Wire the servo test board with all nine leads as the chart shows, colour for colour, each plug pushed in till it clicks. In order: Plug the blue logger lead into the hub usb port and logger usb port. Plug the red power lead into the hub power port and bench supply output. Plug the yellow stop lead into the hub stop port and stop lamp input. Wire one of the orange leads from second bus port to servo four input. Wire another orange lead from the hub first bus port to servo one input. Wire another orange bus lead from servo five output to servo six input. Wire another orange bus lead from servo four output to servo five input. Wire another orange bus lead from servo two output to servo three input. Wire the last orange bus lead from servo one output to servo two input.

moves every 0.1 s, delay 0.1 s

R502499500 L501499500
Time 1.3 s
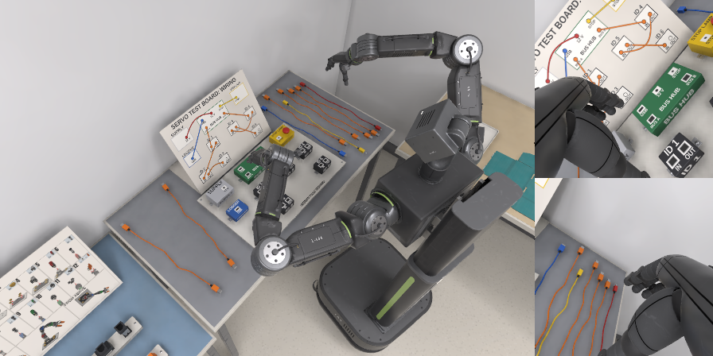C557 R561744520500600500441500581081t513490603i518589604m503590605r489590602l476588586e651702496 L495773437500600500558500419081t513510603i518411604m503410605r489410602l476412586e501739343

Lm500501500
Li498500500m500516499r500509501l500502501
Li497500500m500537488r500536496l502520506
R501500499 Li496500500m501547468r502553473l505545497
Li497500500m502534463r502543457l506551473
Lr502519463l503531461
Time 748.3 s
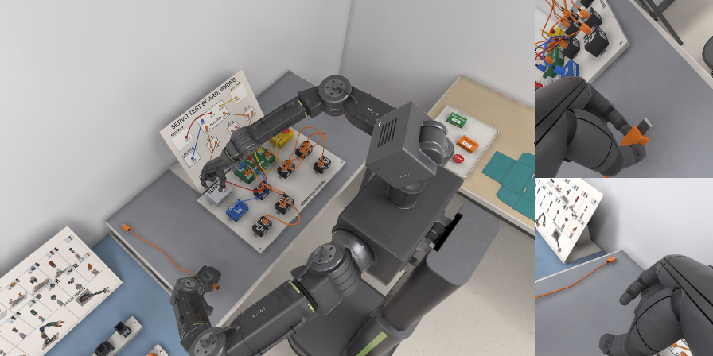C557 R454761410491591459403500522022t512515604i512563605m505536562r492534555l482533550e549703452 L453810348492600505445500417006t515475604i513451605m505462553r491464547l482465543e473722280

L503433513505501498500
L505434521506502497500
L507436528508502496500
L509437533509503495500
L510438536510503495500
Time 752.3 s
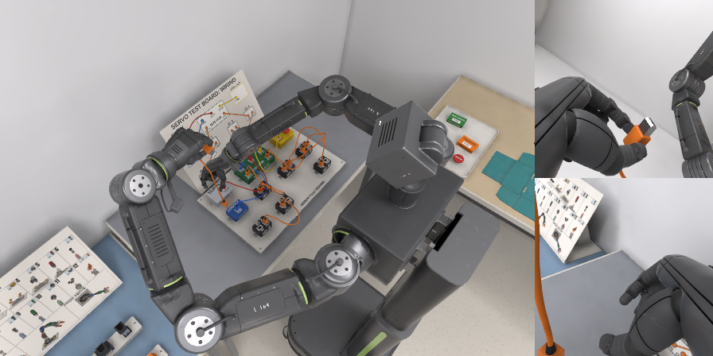C557 R454761410491591459403500522022t512515604i512563605m505536562r492534555l482533550e549703452 L464671381525574563441563450006t517475604i516451606m505462553r491464547l482465543e465698292

hold
hold
Lt500483494
hold
hold
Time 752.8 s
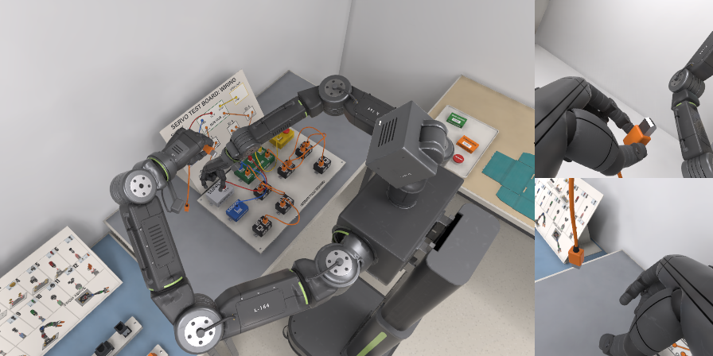C557 R454761410491591459403500522022t512515604i512563605m505536562r492534555l482533550e549703452 L465671381525574563441563450006t516475604i516451606m505462553r491464547l482465543e465698292

hold
hold
hold
hold
hold
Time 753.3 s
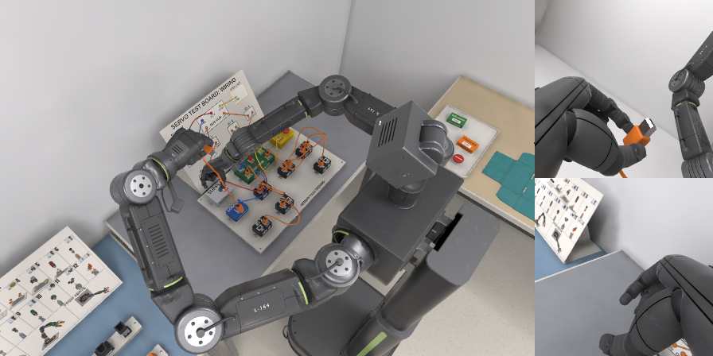C557 R454761410491591459403500522022t512515604i512563605m505536562r492534555l482533550e549703452 L465671381525574563441563450006t516475604i516451606m505462553r491464547l482465543e465698292

hold
hold
hold
hold
hold
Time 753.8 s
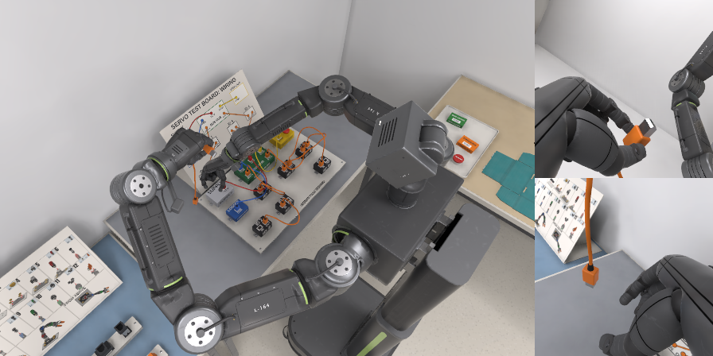C557 R454761410491591459403500522022t512515604i512563605m505536562r492534555l482533550e549703452 L465671381525574563441563450006t516475604i516451606m505462553r491464547l482465543e465698292

hold
hold
hold
hold
hold
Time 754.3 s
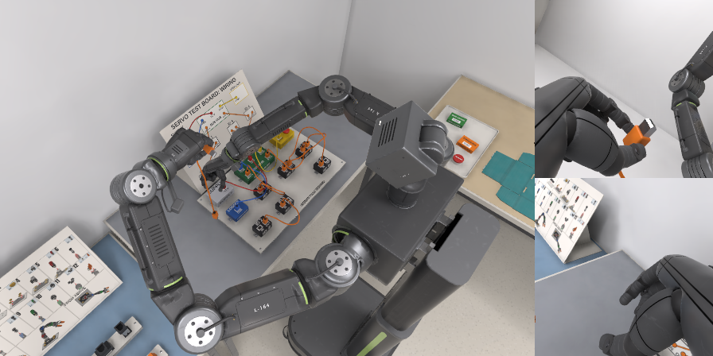C557 R454761410491591459403500522022t512515604i512563605m505536562r492534555l482533550e549703452 L465671381525574563441563450006t516475604i516451606m505462553r491464547l482465543e465698292

hold
Lt502483494
hold
hold
hold
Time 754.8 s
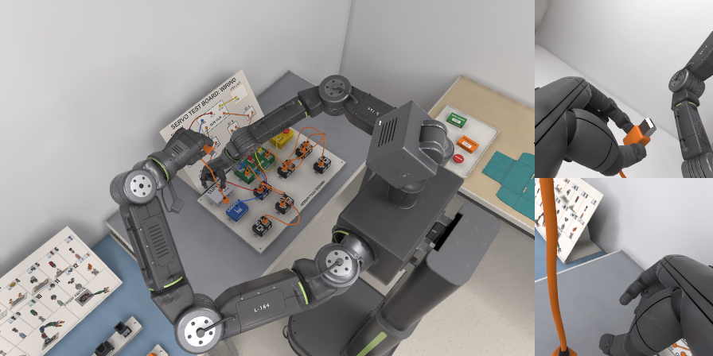C557 R454761410491591459403500522022t512515604i512563605m505536562r492534555l482533550e549703452 L465671381525574563441563450006t516475604i516451606m505462553r491464547l482465543e465698292

hold
hold
hold
hold
hold
